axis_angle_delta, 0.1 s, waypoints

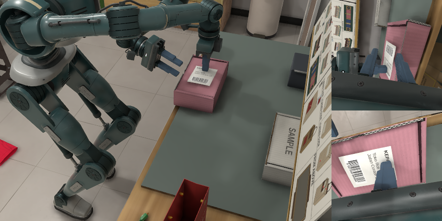R 525 35 81, 0 0 -100, 0 100 0, 0. L 445 -33 104, 95 -20 -25, -25 6 -97, 36. Base. Camera 754 -1030 851, -25 70 -67, 94 33 0

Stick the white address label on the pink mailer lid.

right position: 0.2 -2.1 1.0; rotation: 0.35 0.23 0.91 0.2; gripper: 0.0
left position: -2.5 1.2 2.0; rotation: 0.42 -0.65 0.63 0.5; gripper: 4.0
base: 0.0 0.0 0.0
